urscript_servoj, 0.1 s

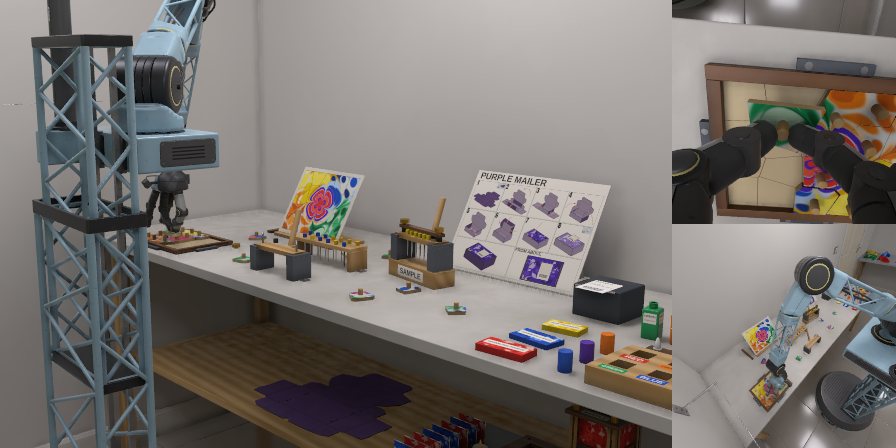R joints -46 57 17 105 -37 24 -6, 385 541 77, 0 0 -100, -10 99 0, 7, tips 0 -17 176, 30 95 176, 0 13 178, -30 104 173. Torso joints 681. Camera -823 -1824 583, 61 77 -19, 79 -62 0
servoj([-0.7955, 0.9872, 0.2979, 1.8361, -0.6489, 0.4182, -0.1044])
rq_move(244)
set_thumb([0.000, -0.017, 0.176])
set_index([0.030, 0.095, 0.176])
set_middle([0.000, 0.013, 0.178])
set_ring([-0.030, 0.104, 0.173])
set_torso([0.681])

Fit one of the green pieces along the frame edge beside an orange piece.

servoj([-0.8149, 1.0173, 0.2909, 1.8186, -0.6742, 0.4018, -0.1240])
rq_move(255)
set_thumb([0.000, -0.011, 0.173])
set_middle([0.000, 0.002, 0.174])
set_ring([-0.030, 0.108, 0.170])
